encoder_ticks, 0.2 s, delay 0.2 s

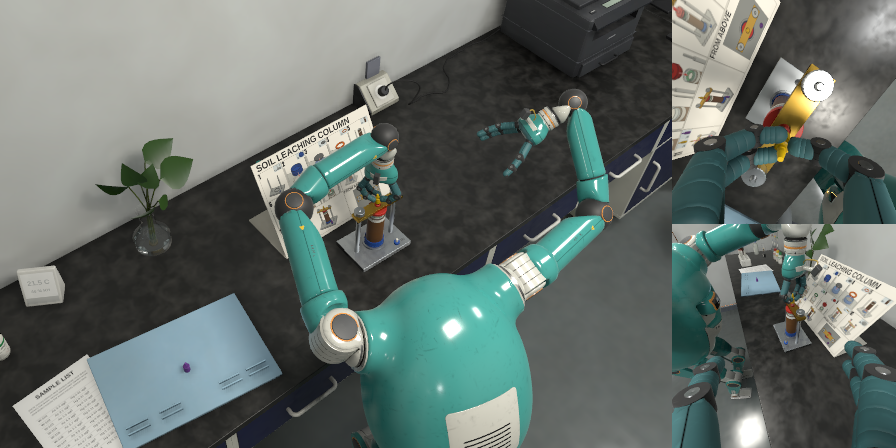R joints 46 85 25 83 137 -108 38, 417 -379 1145, 9 83 -55, 100 -8 4, 126, tips 0 -75 146, 12 74 147, -12 74 147. L joints 130 30 -72 77 -75 98 -59, 483 -71 1020, 1 0 -100, -73 -69 0, 3, tips 0 12 129, 12 -5 130, -12 -11 131. Torso joints 398. Base. Camera -676 599 2467, 59 -28 -76, -40 -92 2
2576,3011,2335,2996,3603,821,2485,126,0,-75,146,12,74,147,-12,74,147,3525,2386,1230,2925,1191,3166,1377,3,0,12,129,12,-5,130,-12,-11,131,398,0,0,2048

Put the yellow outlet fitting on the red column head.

2576,3011,2335,2996,3603,821,2485,126,0,-75,146,12,74,147,-12,74,147,3519,2386,1228,2929,1187,3161,1379,0,0,7,126,12,-4,129,-12,-3,125,398,0,0,2048
